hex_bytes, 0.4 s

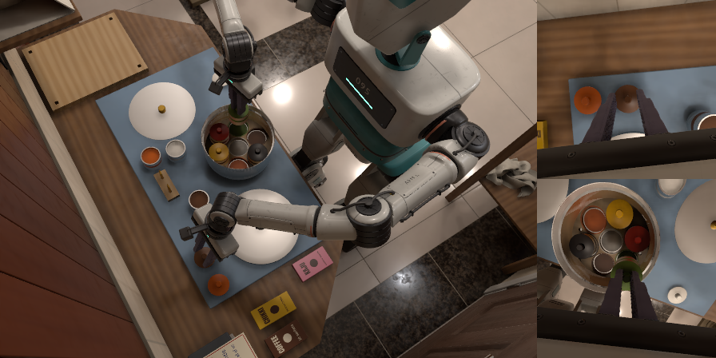R -17 1114 657, 0 100 0, -71 0 71, 14. L -99 1202 265, -25 95 -18, -57 0 82, 36. Base. Camera 1259, 6 93 37, 100 -6 0

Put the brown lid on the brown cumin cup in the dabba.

803805AFB800800800FF67BF8038A0800800800B79800800800
